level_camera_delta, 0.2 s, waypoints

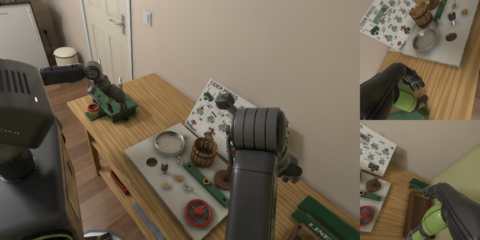R 222 393 267, 0 100 0, 90 0 43, 96, tips 15 -12 123, 21 106 124, 4 106 125, -13 107 122, -28 104 102. L -229 697 789, -13 99 0, -99 -13 -5, 18, tips 15 -31 124, 21 -63 126, 4 -63 125, -13 -64 122, -28 -66 109. Base. Camera 856, 8 67 74, 99 -12 0

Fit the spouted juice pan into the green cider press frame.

R500500500 L520501488500525501501t500500500i500500500m500500500r500500500l500499500 B500500500
